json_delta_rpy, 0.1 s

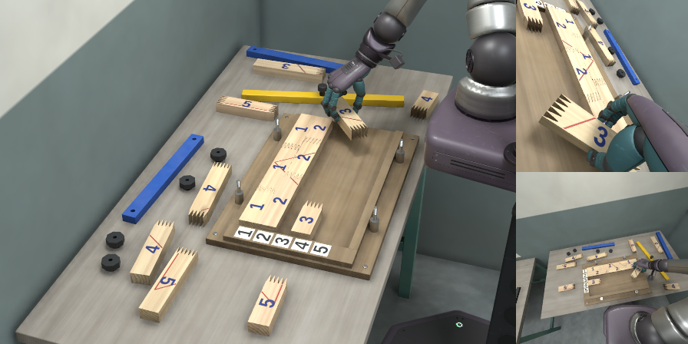R 421 -84 78, 0 0 -100, 67 74 0, 36, tips 15 21 124, 24 71 125, 5 71 125, -10 43 56, -22 42 51. Base. Camera -250 1510 1148, 41 -70 -59, -87 -49 -2

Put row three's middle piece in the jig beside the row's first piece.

{"arm": {"position": {"x": -5.6, "y": 20.8, "z": -0.3}, "rotation": {"roll": 0.1, "pitch": 0.6, "yaw": -3.3}, "grip": 0.22}}
